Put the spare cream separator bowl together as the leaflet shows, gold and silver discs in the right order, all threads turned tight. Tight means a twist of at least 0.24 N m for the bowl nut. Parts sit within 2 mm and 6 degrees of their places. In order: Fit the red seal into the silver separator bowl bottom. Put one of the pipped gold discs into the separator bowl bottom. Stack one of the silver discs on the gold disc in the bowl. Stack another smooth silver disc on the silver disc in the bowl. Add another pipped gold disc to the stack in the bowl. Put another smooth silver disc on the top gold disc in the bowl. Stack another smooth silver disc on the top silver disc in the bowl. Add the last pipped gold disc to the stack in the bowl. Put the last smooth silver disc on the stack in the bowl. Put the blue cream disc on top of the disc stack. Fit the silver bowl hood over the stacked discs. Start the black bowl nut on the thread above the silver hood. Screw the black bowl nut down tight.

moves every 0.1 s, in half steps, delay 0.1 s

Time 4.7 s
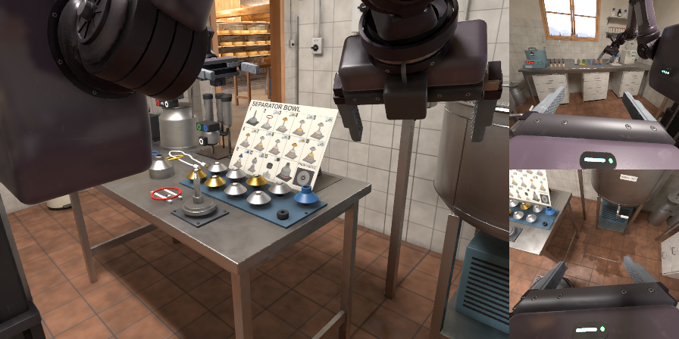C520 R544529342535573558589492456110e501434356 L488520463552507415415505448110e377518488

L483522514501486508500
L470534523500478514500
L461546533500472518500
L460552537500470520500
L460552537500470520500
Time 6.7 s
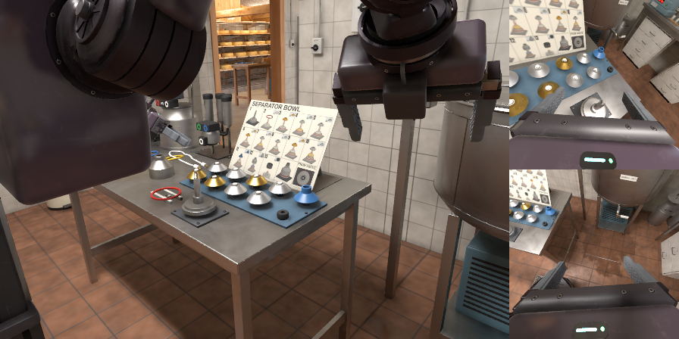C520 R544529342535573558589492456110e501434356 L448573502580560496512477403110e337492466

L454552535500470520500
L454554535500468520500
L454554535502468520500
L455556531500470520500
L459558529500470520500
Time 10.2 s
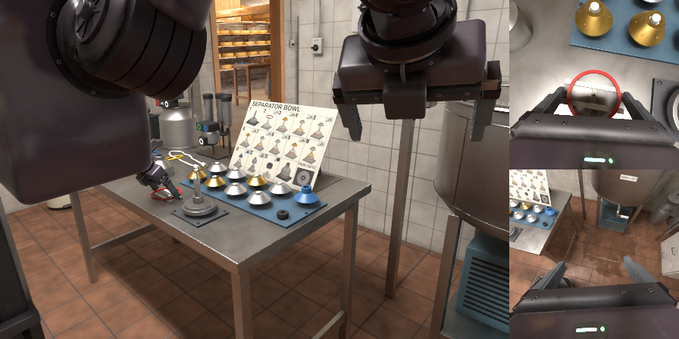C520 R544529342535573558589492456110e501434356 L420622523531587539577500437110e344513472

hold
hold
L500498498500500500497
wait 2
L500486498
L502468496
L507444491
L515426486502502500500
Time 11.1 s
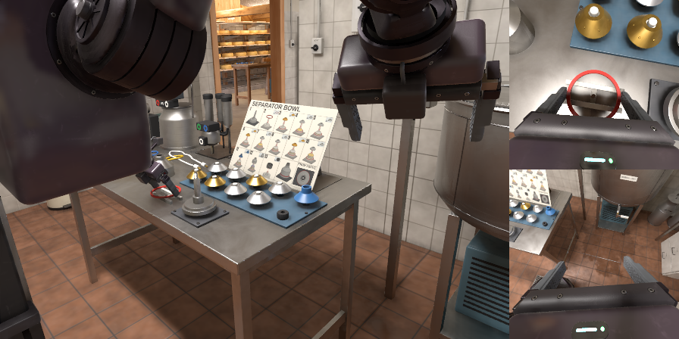C520 R544529342535573558589492456110e501434356 L420620523531587538577500437102e343511472

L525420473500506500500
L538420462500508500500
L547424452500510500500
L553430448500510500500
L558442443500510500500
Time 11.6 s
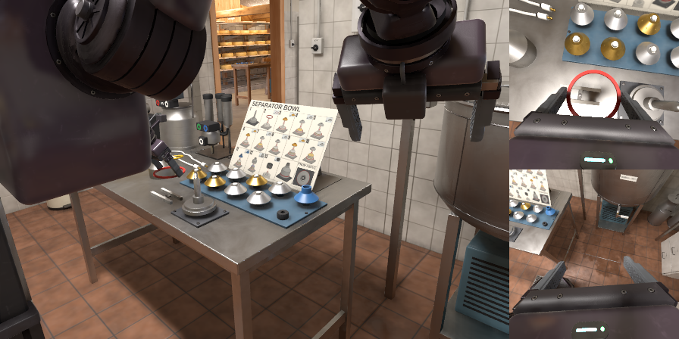C520 R544529342536573558589492456110e501434356 L427600516533587537574500433102e341502471

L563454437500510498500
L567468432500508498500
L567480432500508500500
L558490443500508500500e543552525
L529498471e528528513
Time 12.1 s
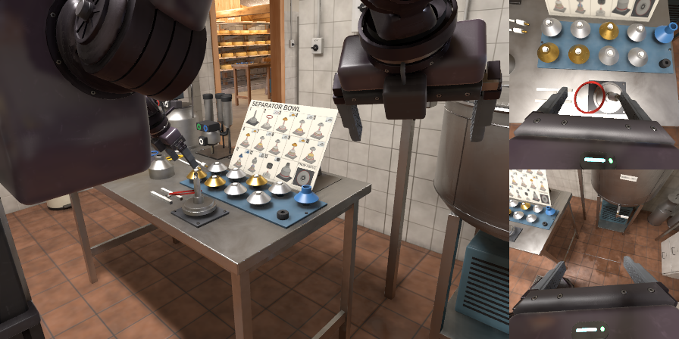C520 R544529342535573558589492456110e501434356 L444587499537586534568500427099e346512475

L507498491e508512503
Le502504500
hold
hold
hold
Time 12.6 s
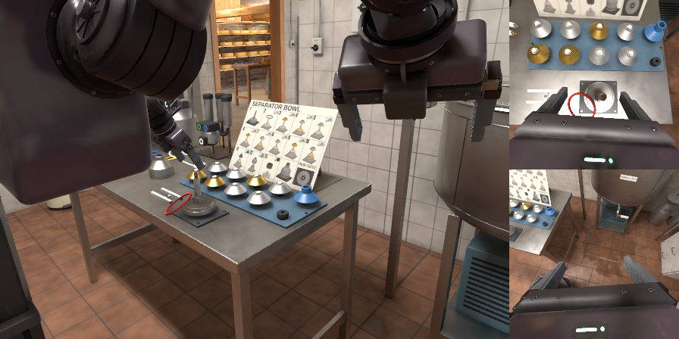C520 R544529342536573558589492456110e501434356 L450587494538586533566500425099e349515476

hold
L492506499501508494511
L484512500501516488500
L476518499500522484500
L472520501502526480500
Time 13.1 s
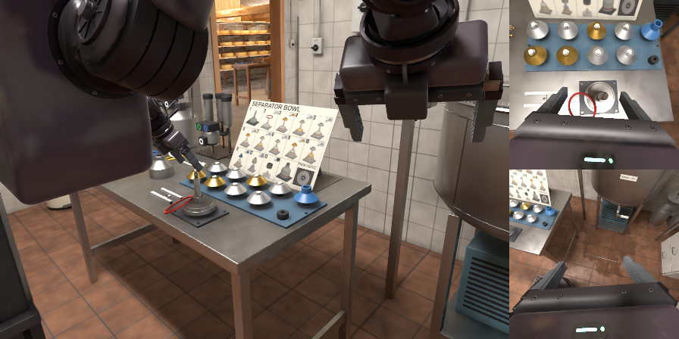C520 R545529342535573558589492456110e501434356 L449588494543585531561497421099e345510474

L472522503502528478500
L474524503504528477500
L476526503504528477500
L478526500502528478500
L478526500502528478500
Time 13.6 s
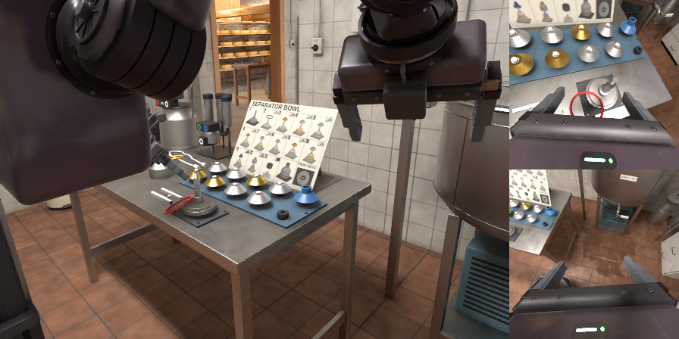C520 R544529342535573558589492456110e501434356 L442595495566573518537489408110e339496469

L478528498502528480500
L479530496502528480500
L481530496502528480500
L485524496502522484500
L492514497501514488500
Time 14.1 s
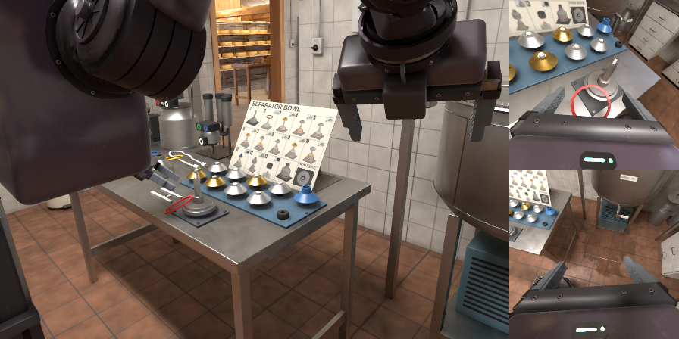C520 R544529342535573558589492456110e501434356 L436603495581558498508486401110e340502470

L496508496501508494500
hold
L500498496500500500500
hold
L500498498
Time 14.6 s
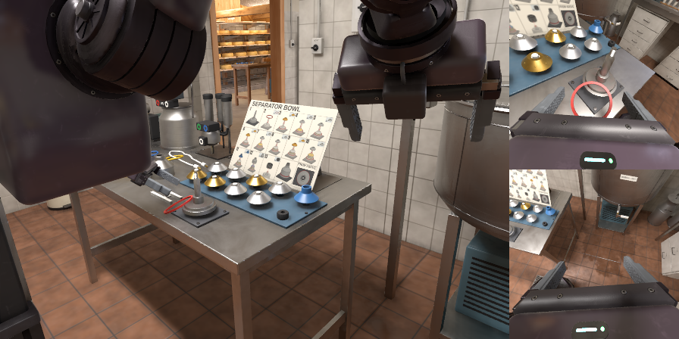C520 R544529342535573558589492456110e501434356 L435606495584554493500486401110e340505470

hold
L500500498
L502508498
L506520495
L509534495
L509542495
L508538495
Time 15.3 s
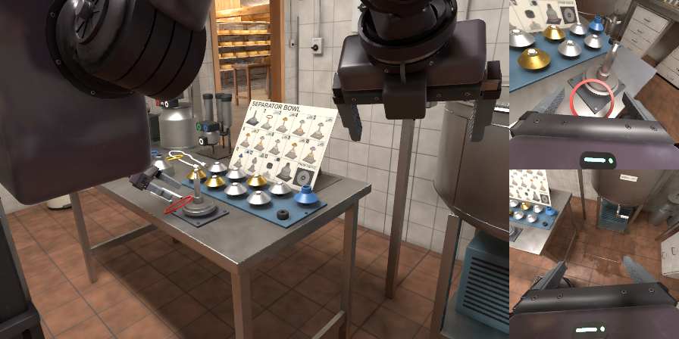C520 R544529342535573558589492456110e501434356 L436610494584554493500486401110e341510471

L506528495
L506518495
L504512496
hold
hold
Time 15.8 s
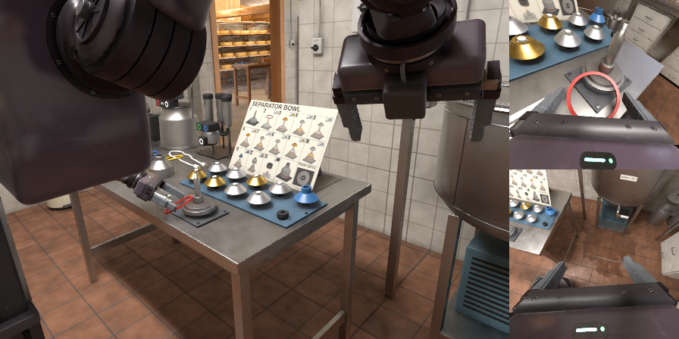C520 R544529342535573558589492456110e501434356 L438618494584553493500486401110e343517471

L500498498500500500490
hold
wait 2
L500500498
hold
hold
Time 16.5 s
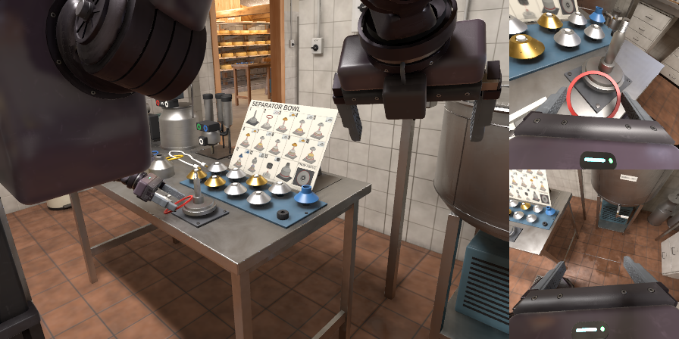C520 R544529342535573558589492456110e501434356 L438618494584553493500486401102e343517471

L500500498500500500497
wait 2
L500484498
L500466498
L502442498
L500424498500498502500
L498420500501490510500
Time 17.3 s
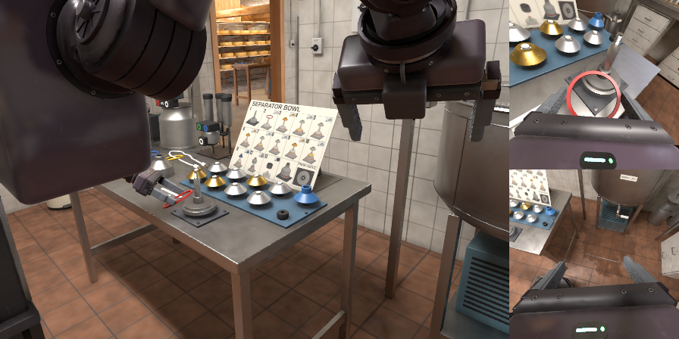C520 R544529342535573558589492456110e501434357 L438611494584553493501486401102e342511471

L500428500500482518500
L504438500498476522500
L510446499499474524500
L518454496501476524500
L525464493501476524500
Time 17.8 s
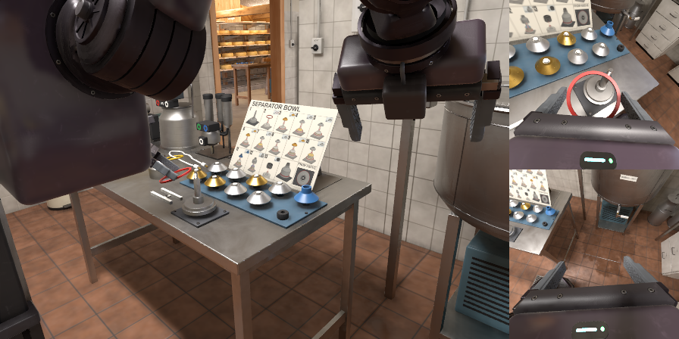C520 R544529342536573558589492456110e501434356 L439593494574567507520487403102e338492467

L533474488499474526500
L541482485499474526500
L547490485501476524500
L547498485500478522500
L535502488500484518500
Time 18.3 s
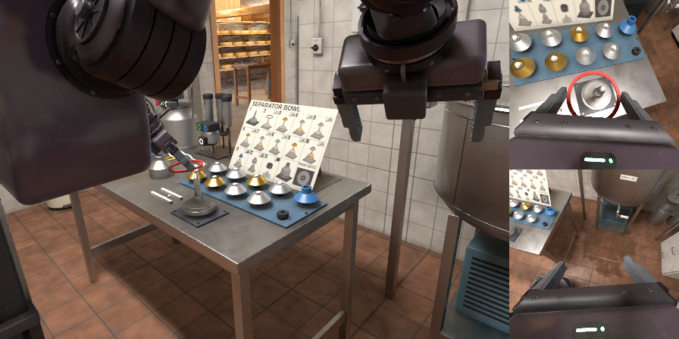C520 R544529342535573558589492456110e501434357 L447587492555581521543494410102e341503471

L521500492501490512500
L509500493
L501500494500498502500
hold
L498500498
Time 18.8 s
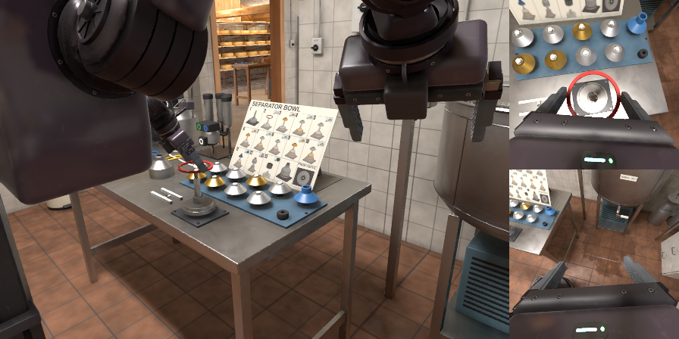C520 R544529342535573558589492456110e501434356 L455587490543586527553500415102e350518476

hold
hold
hold
hold
L496500498
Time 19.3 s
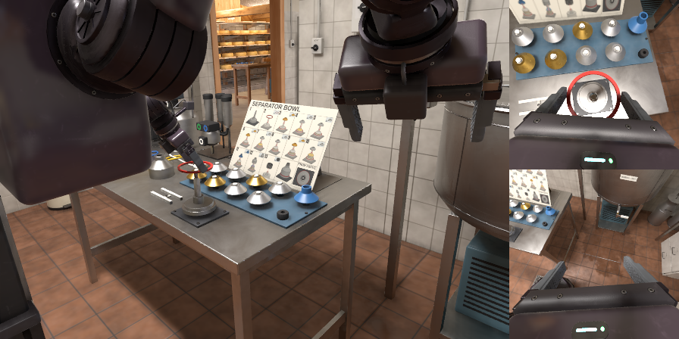C520 R544529342535573558589492456110e501434356 L455587490542587527553500416102e351519476

hold
hold
hold
L500510498
L500524498
L498538498
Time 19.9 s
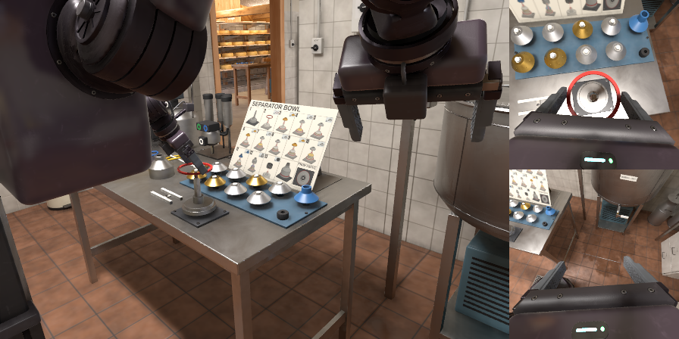C520 R544529342535573558589492456110e501434356 L454588490542587527553500415102e350518476

L498550498
L500560498
L500566498
L498566498
L498560498
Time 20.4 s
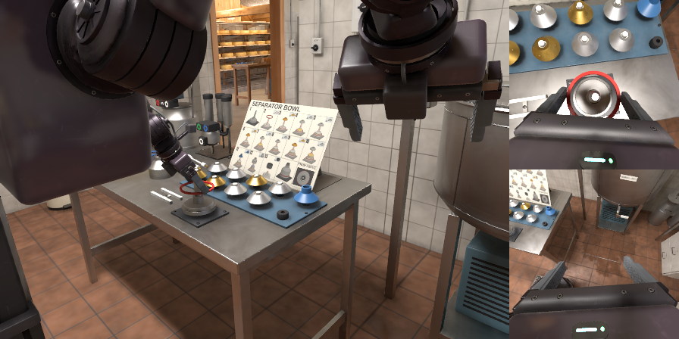C520 R544529342535573558589492456110e501434356 L454603490542587527553500415102e351524475

L500546498
L498532498
L500520498
L500514496500500500508e506504503
L498508498
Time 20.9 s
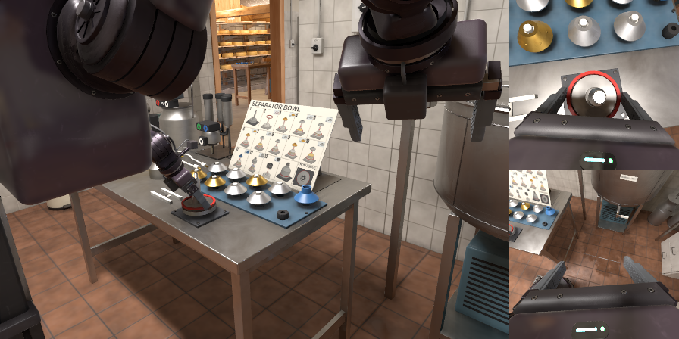C520 R544529342535573558589492456110e501434356 L454615490542587527553500415102e352529473

hold
hold
hold
hold
L500496498
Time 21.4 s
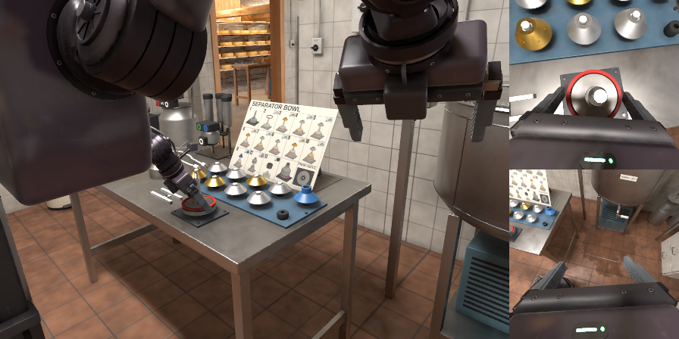C520 R544529342535573558589492456110e501434357 L454617490542587527553500415110e352529474

L500488498
L500484498
L500484498
L500486498
hold
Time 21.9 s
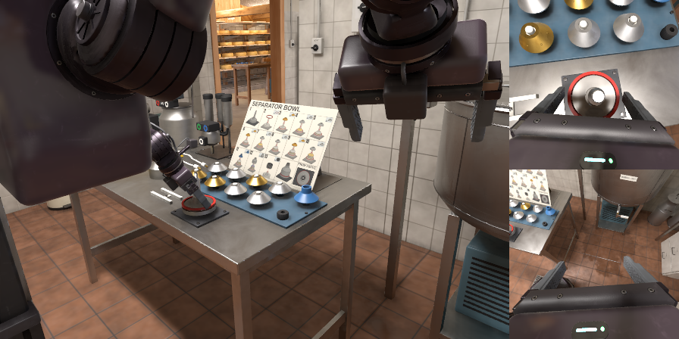C520 R544529342535573558589492456110e501434356 L454614490542587527554500416110e352528474

hold
hold
L498498498500500500483
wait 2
L500500498
hold
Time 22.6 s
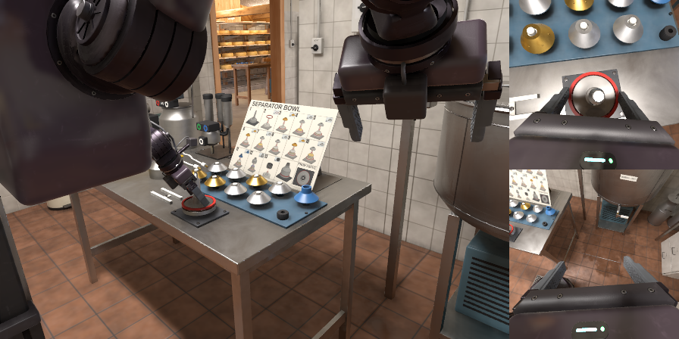C520 R544529342535573558589492456110e501434356 L454613490542587527554500416093e352527474

hold
L500504498
L500512498
L498518498
L498524498
L498526498
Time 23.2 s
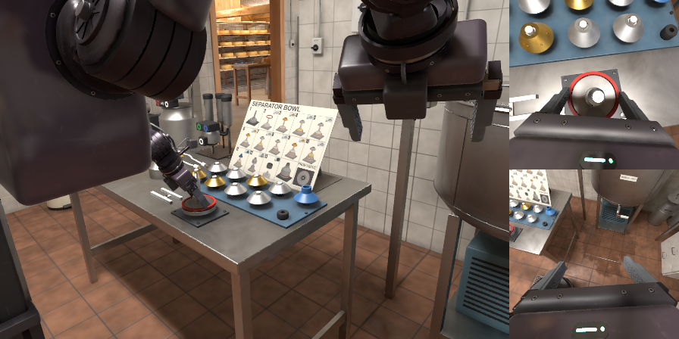C520 R544529342535573558589492456110e501434357 L454614490542586527553500416093e352528474

hold
hold
L496506498
L496490498
L498456498
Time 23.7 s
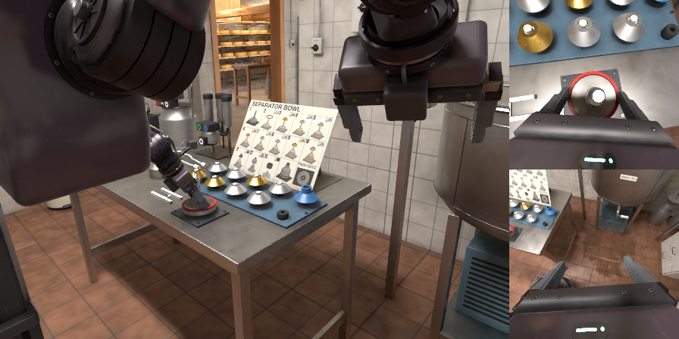C520 R544529342535573558589492456110e501434357 L455615490543586527554500416093e352528474

L500420498
L498404498
L498404504
L503422530500494500500
L509446559500488500500
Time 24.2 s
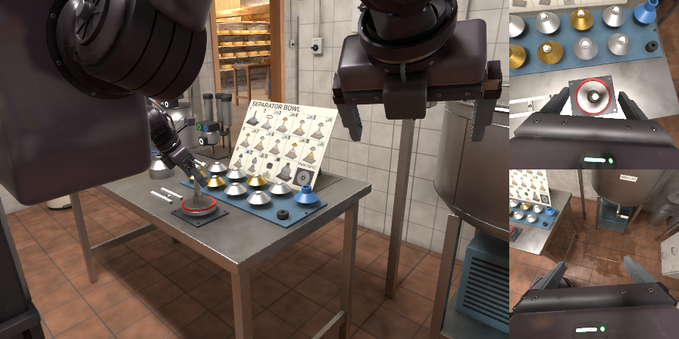C520 R544529342536573558589492456110e501434356 L454598490542587527553500416093e350520476

L513484579500484500500
L512516589500482500500
L512532591502482500500
L512536589502482500500
L512542585502482498500
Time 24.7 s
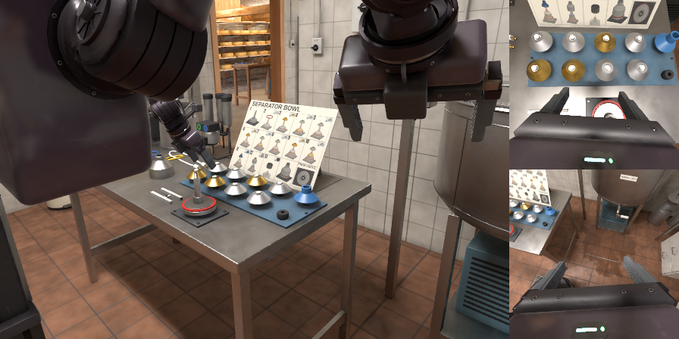C520 R544529342535573558589492456110e501434357 L457592509539587532564500423093e357525478

L509546580502482498500
L508542568502484500500
L508534553502488500500
L504524534502492500500
L502514518502496500500
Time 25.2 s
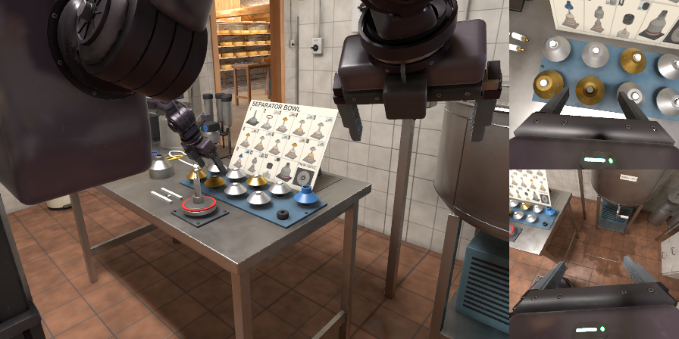C520 R544529342535573558589492456110e501434356 L460605533533586538576500435093e367533479

L501506508
hold
hold
L500506500502498500497
L500518502
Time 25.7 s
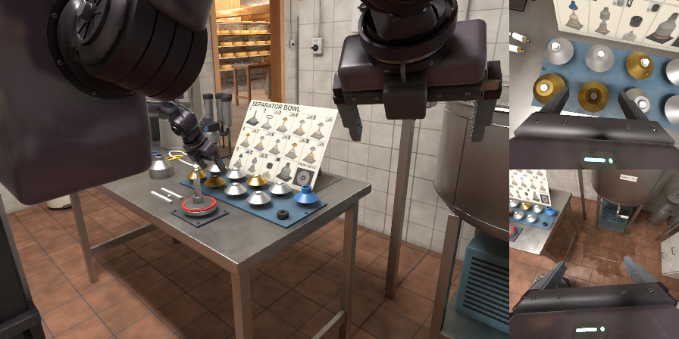C520 R544529342535573558589492456110e501434356 L461607535532586540577500436093e368534480

L500530504
L500536504
L502532500
L500524498
L498516498
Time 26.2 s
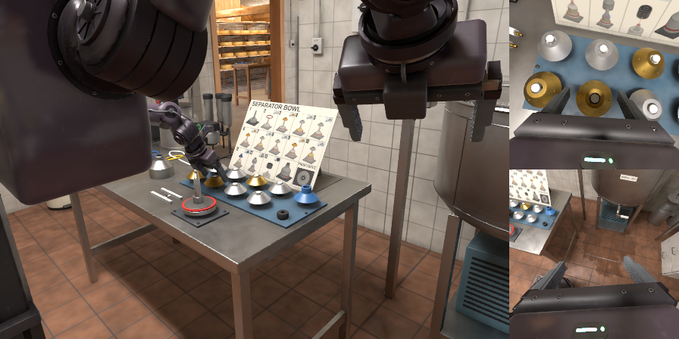C520 R544529342535573558589492456110e501434356 L462615536532586540578500437090e371537479

L500510496
L500504498
hold
hold
L500498498500500498481
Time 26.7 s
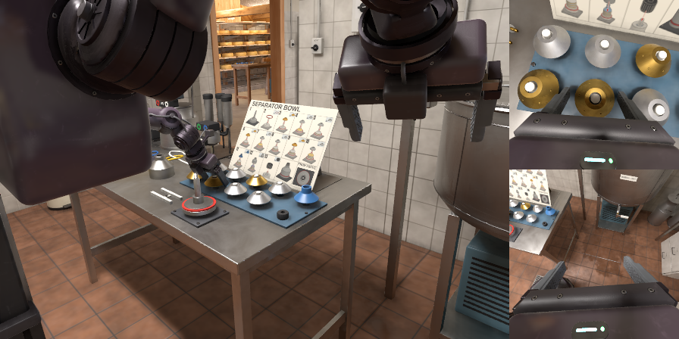C520 R544529342535573558589492456110e501434356 L461618536532586540578501437090e371538478

hold
L498500498500500500500
hold
hold
hold
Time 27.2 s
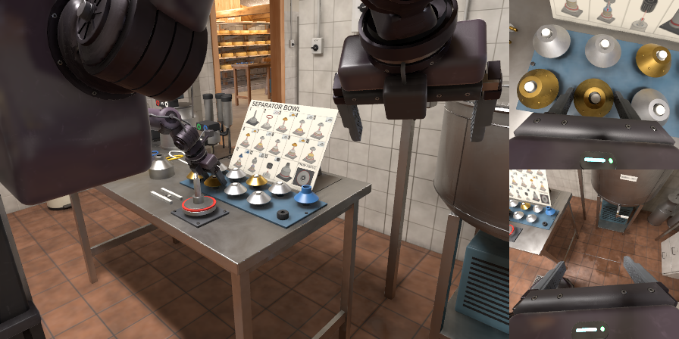C520 R544529342535573558589492456110e501434356 L461618536533586540578500437074e371538478

hold
L500498498500500500495
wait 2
L500484498
L500468498
L497448494
L496432486
L494428466500504500500
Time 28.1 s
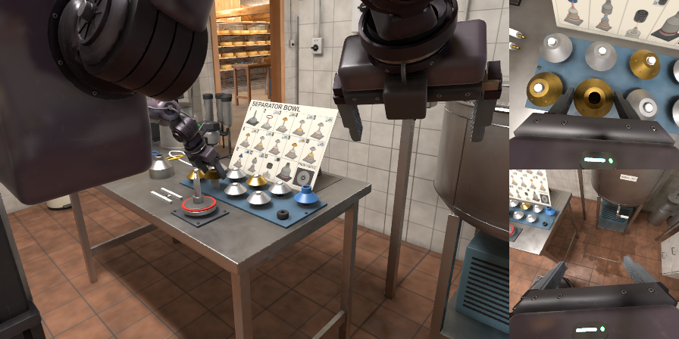C520 R544529342535573558589492456110e501434356 L461610536533585540578500437074e369536479

L490432445500508500500
L488440427500510500500
L487446419500510500500
L486456411498510500500
L488464409498510500500
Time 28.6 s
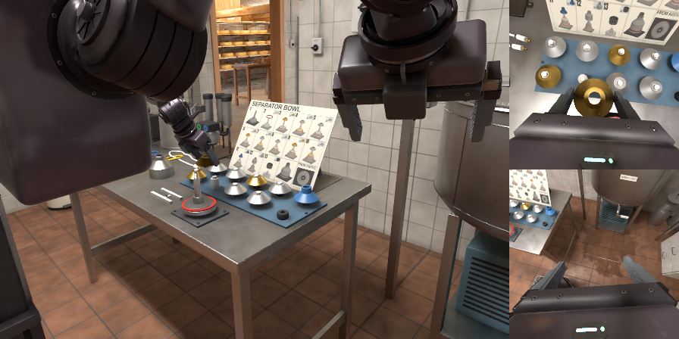C520 R544529342535573558589492456110e501434356 L458593518536585538573500431074e360528479

L488474407500510500500
L486480409500510500500
L487488419498508500500
L489496435498508500500
L493500456
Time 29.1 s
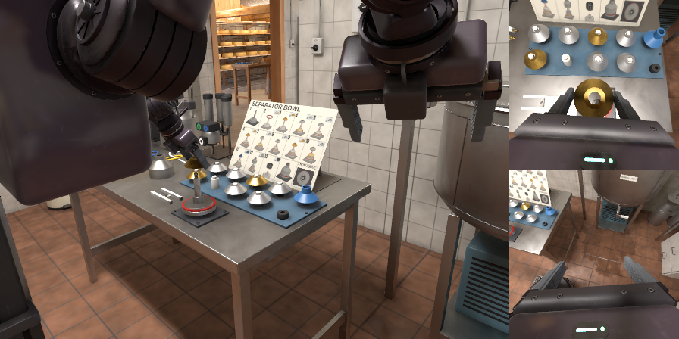C520 R544529342535573558589492456110e501434356 L455588496539585535567500426074e353522477

L495500474500502500500
L496500486
L499498494
hold
hold
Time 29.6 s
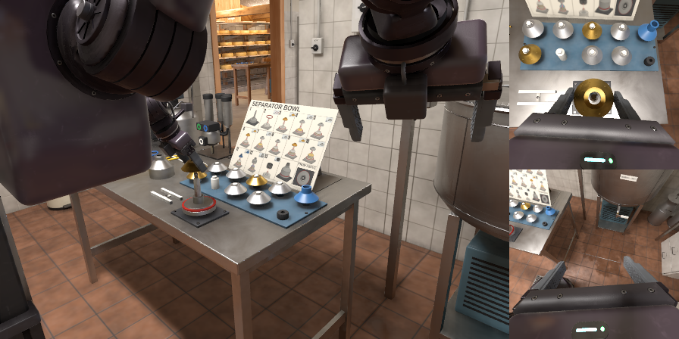C520 R544529342535573558589492456110e501434357 L454588490539586533565500424074e352521476

hold
L500510498
L498522498
L498534500
L500544500
L500556498
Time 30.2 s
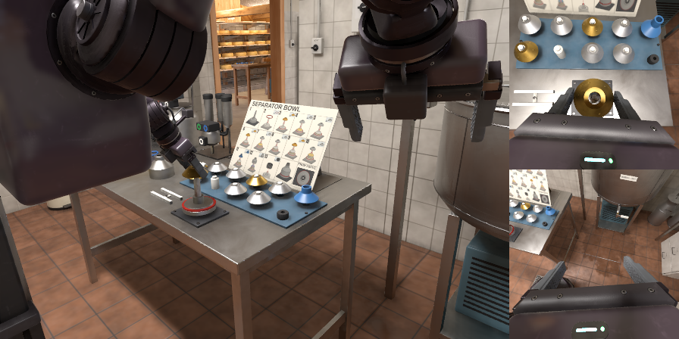C520 R544529342535573558589492456110e501434356 L454594490539586533565500424074e352522476

L498562498
L498560498
L498552498
L500538498
L500526496
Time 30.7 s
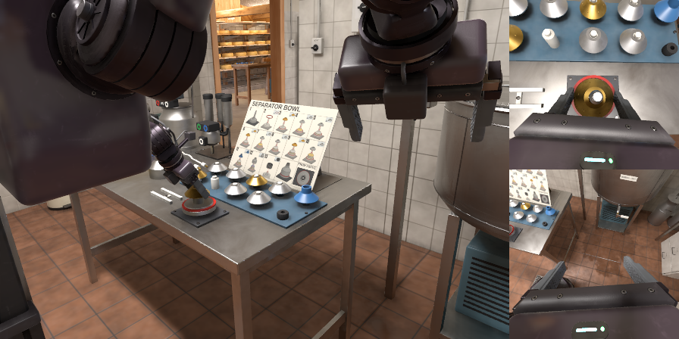C520 R544529342535573558589492456110e501434356 L454609490539586533565500424074e352528474

L498518498
L498512498500500500516
L500506498
L500502498
hold
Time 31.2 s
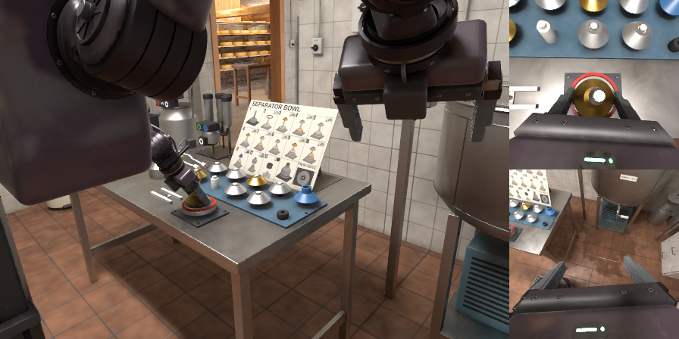C520 R544529342535573558589492456110e501434356 L454614490539586533565499424078e352530473

hold
hold
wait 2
L500486498
L500468498
L498442500
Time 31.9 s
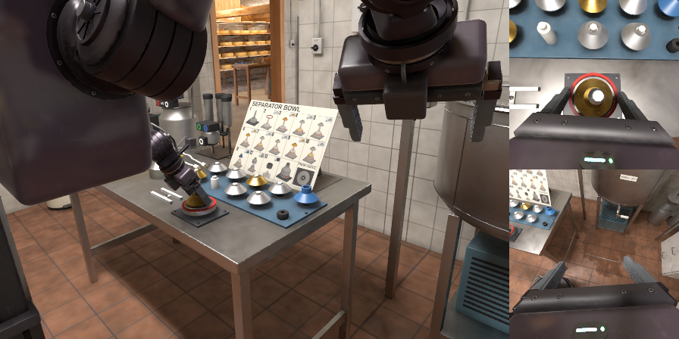C520 R544529342535573558589492456110e501434356 L454612490540586533565499424090e352529473

L498420500
L502408502
L509410507
L529442529500502502500
L552484553
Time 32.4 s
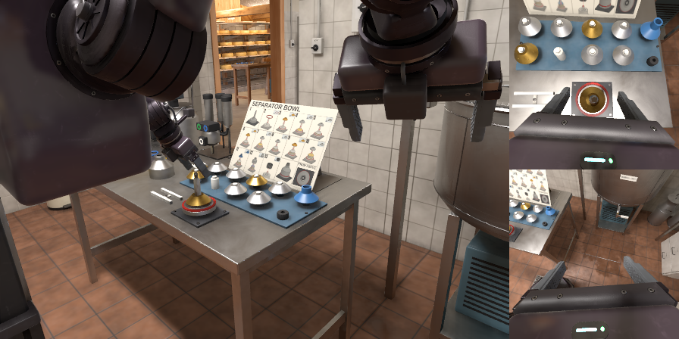C520 R544529342535573558589492456110e501434356 L456590492540585534565500424090e352523476

L563516563500502500500
L563536563500504500500
L557546558
L552550553500502500500
L543548543
